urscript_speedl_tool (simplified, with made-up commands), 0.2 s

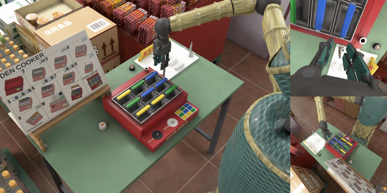R 84 1055 1173, 0 100 -1, -70 1 72, 35. Base. Camera 1233, 0 75 66, 100 0 0

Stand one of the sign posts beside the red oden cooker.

speedl(in_tool([-0.145, 0.074, 0.027, 0.00, 0.01, 0.00]), a=5)
rq_move(175)
set_base([0.000, 0.000, 0.00])
